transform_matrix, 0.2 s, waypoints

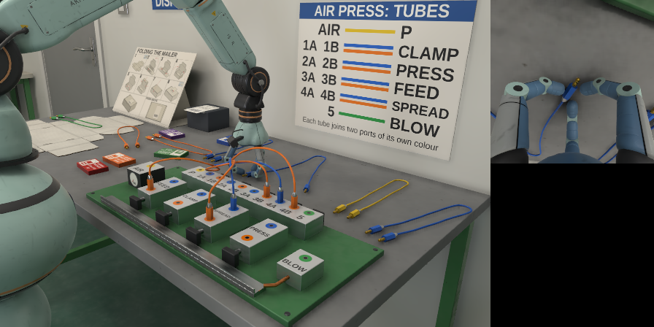R 513 -199 -8, 0 0 -100, 44 90 0, 27, tips 0 -21 133, 18 11 133, -19 11 133. Base. Camera -382 -778 406, 78 52 -34, 55 -83 0
matrix: -0.898 0.440 0.000 0.513 0.440 0.898 -0.001 -0.199 0.000 -0.001 -1.000 -0.008; gripper: 0.027; thumb: 0.000 -0.021 0.133; index: 0.018 0.011 0.133; middle: -0.019 0.011 0.133
base: 0.000 0.000 0.000

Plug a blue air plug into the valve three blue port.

matrix: -0.897 0.442 -0.002 0.513 0.442 0.897 -0.002 -0.199 0.001 -0.003 -1.000 -0.014; index: 0.019 0.011 0.133; middle: -0.018 0.011 0.133
